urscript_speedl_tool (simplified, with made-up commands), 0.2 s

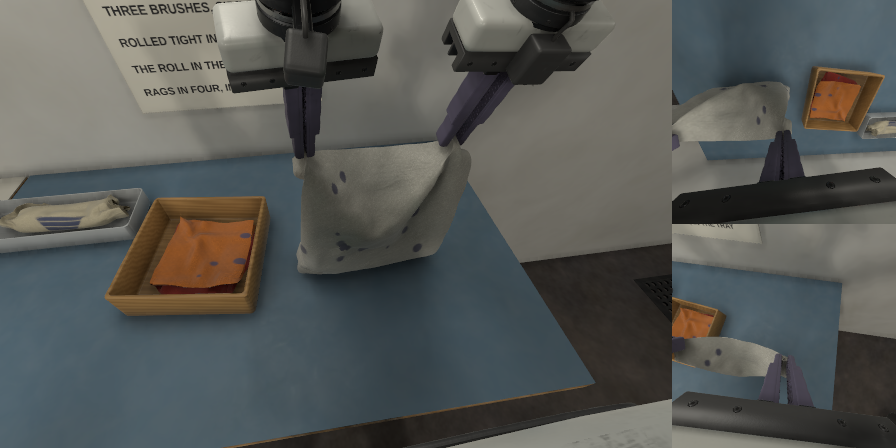R 157 231 353, -11 95 30, 99 6 16, 10. L -42 230 326, -8 95 31, -97 0 -26, 2. Base. Head -10 50. Camera 520, 0 76 64, 100 0 0

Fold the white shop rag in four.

right: speedl(in_tool([-0.110, 0.015, 0.029, 0.01, -0.23, 0.00]), a=5)
right: rq_move(240)
left: speedl(in_tool([0.110, 0.002, 0.029, 0.06, 0.26, 0.31]), a=5)
left: rq_move(248)
set_base([0.000, 0.000, 0.00])
set_head([0.00, 0.00])
